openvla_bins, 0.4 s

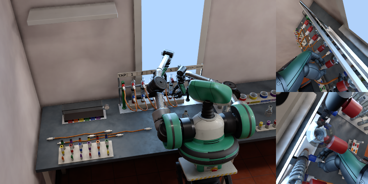R 259 22 2221, -61 62 50, 79 49 36, 8, tips 13 35 125, 26 57 127, 6 58 127, -10 43 56, -22 41 51. L 181 -59 2143, 40 79 46, 90 -44 -2, 9, tips 14 -37 124, 25 -61 126, 6 -61 126, -10 -43 56, -22 -42 50. Base. Camera 1520, -2 -79 -62

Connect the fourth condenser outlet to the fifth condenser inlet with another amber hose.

128 129 128 128 128 128 69 126 100 135 131 150 132 129 148 133 128 126 133 128 127 132 128 128 128 128 128 128 32 125 147 135 130 117 131 128 116 133 128 128 128 128 128 128 128 128 128
